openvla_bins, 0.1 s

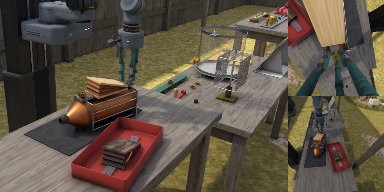R -62 -70 1372, -7 91 41, -98 -15 16, 36. Base. Camera 638, 6 -91 -40

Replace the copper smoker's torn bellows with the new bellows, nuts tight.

128 128 128 128 128 127 71 128 128 128
